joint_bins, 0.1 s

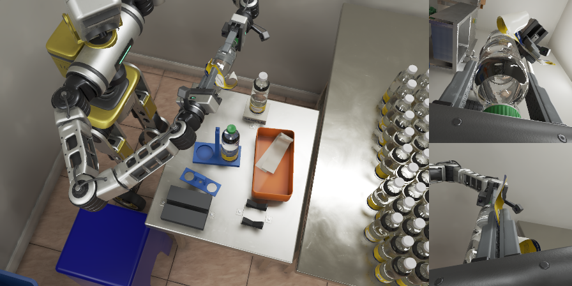R joints 94 53 -75 105 -14 39 -91, 423 -29 441, 0 100 0, 88 0 47, 2. L joints 95 62 -88 107 -1 45 8, 422 81 379, 0 -100 0, 0 0 100, 57. Torso joints 480. Base. Camera 678 -643 1393, -16 40 -90, 93 37 0

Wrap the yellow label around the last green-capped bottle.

126 129 129 130 127 127 116 0 128 128 128 128 128 128 128 110 128 128 128 128
